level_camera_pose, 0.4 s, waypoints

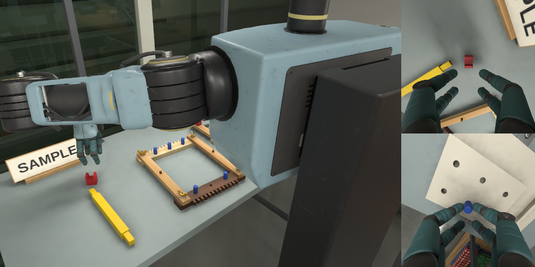R 439 605 1047, 1 100 0, 33 0 95, 13, tips 19 -15 131, 19 15 131, -19 14 131, -19 -14 131. L -337 531 769, 0 100 1, -15 -1 99, 36, tips 19 26 131, 19 -26 131, -19 -26 131, -19 26 131. Base. Camera 641, 0 50 86, 100 -1 0
R610651512501600500533500595013t500500500i500500500m500500500r500500500 L416633442500600501485499599036t500500500i500500500m500500500r500500500 B500500500

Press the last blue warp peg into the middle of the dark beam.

R610651512501600500533500595014m500493500r500506500
